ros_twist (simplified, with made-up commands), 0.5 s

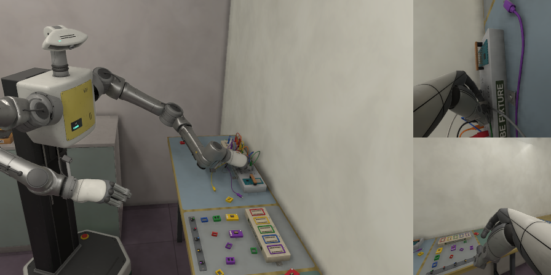R 537 -419 280, 43 60 -67, 90 -22 38, 8, tips 17 33 122, 19 68 124, 7 46 80, -11 44 71. L 817 309 43, 14 77 -62, -99 13 -6, 0, tips 18 -40 122, 19 -60 123, 7 -49 68, -11 -47 60. Base. Camera 967 -1196 901, -21 88 -42, 97 25 5

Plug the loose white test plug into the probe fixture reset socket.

right_twist: {linear: {x: 0.000, y: -0.001, z: 0.000}, angular: {x: 0.00, y: 0.00, z: 0.00}}
right_gripper: {position: 0.008}
right_thumb: {thumb_x: 0.000, thumb_y: 0.000, thumb_z: 0.000}
right_index: {index_x: 0.000, index_y: 0.000, index_z: 0.000}
right_middle: {middle_x: 0.000, middle_y: 0.000, middle_z: 0.000}
right_ring: {ring_x: 0.000, ring_y: 0.000, ring_z: 0.000}
left_twist: {linear: {x: 0.000, y: -0.003, z: 0.011}, angular: {x: 0.02, y: 0.02, z: 0.00}}
left_gripper: {position: 0.000}
left_thumb: {thumb_x: -0.004, thumb_y: 0.018, thumb_z: 0.009}
left_index: {index_x: -0.006, index_y: -0.017, index_z: 0.013}
left_middle: {middle_x: 0.000, middle_y: 0.000, middle_z: -0.002}
left_ring: {ring_x: 0.000, ring_y: 0.000, ring_z: 0.000}
cmd_vel: {linear: {x: 0.000, y: 0.000}, angular: {z: 0.000}}
